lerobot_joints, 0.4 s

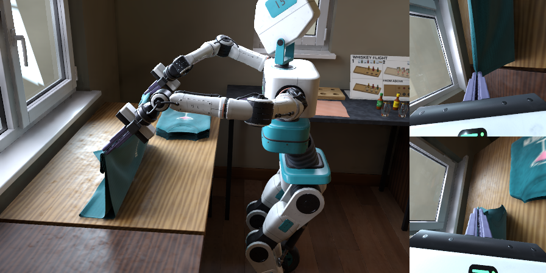R joints 112 8 -108 75 -115 85 -13, 670 -108 1052, 67 -37 -64, -70 -1 -72, 4. L joints 121 65 -119 72 99 -47 -84, 667 511 1052, 72 0 -69, -69 0 -72, 3. Torso joints 319. Base. Camera 234 1753 1651, 8 -92 -39, -100 -10 2
{"right_j1.pos": 111.9, "right_j2.pos": 8.0, "right_j3.pos": -108.5, "right_j4.pos": 75.0, "right_j5.pos": -115.0, "right_j6.pos": 85.5, "right_j7.pos": -13.4, "right_grip.pos": 3, "left_j1.pos": 121.1, "left_j2.pos": 64.7, "left_j3.pos": -119.4, "left_j4.pos": 71.9, "left_j5.pos": 98.5, "left_j6.pos": -47.3, "left_j7.pos": -84.3, "left_grip.pos": 3, "t1.pos": 318.6, "forward.pos": 0.0, "left.pos": 0.0, "turn_left.pos": 0.0}

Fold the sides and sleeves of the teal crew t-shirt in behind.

{"right_j1.pos": 110.6, "right_j2.pos": 6.4, "right_j3.pos": -108.6, "right_j4.pos": 69.4, "right_j5.pos": -115.3, "right_j6.pos": 83.4, "right_j7.pos": -16.5, "right_grip.pos": 2, "left_j1.pos": 118.3, "left_j2.pos": 61.2, "left_j3.pos": -118.0, "left_j4.pos": 66.4, "left_j5.pos": 101.0, "left_j6.pos": -46.8, "left_j7.pos": -86.7, "left_grip.pos": 2, "t1.pos": 318.6, "forward.pos": -17.7, "left.pos": 0.0, "turn_left.pos": 0.0}
